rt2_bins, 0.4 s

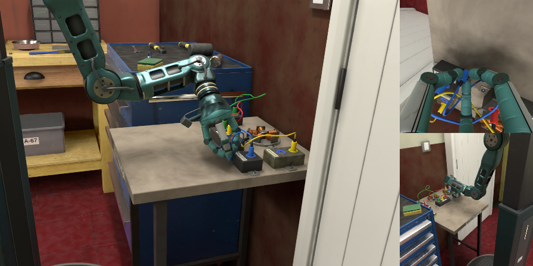R 510 -18 833, 34 -20 -92, 4 98 -20, 13, tips 0 -15 152, 12 7 151, -13 8 151. Base. Camera 338 -949 1246, 9 93 -36, 100 -9 3

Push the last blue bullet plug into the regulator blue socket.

0 131 126 127 132 138 127 234 128 128 128 128 128 128 128 128 128 128 128 128
